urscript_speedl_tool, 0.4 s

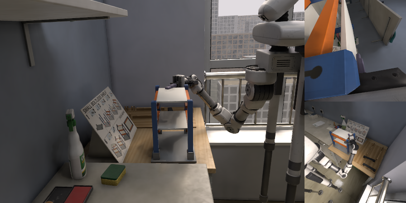R 64 308 1232, -65 0 -76, 1 -100 -1, 8. Base. Camera 579, -1 28 96, 100 5 0

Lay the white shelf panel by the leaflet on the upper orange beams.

speedl(in_tool([0.000, -0.015, -0.003, -0.05, -0.01, -0.08]), a=5)
rq_move(254)
set_base([0.000, 0.000, 0.000])
